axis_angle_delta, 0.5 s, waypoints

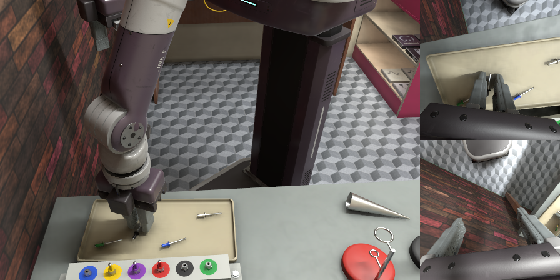R 413 -38 196, 0 0 -100, 0 100 0, 94. L 535 222 20, -5 -3 -100, -54 84 0, 17. Camera 698 606 542, -49 -59 -65, -77 64 0

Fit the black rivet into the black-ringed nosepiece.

right position: 0.0 0.0 0.0; rotation: 0.52 -0.86 0.03 0.1
left position: 0.0 0.0 -0.2; rotation: -0.05 0.11 0.99 0.5; gripper: 0.0
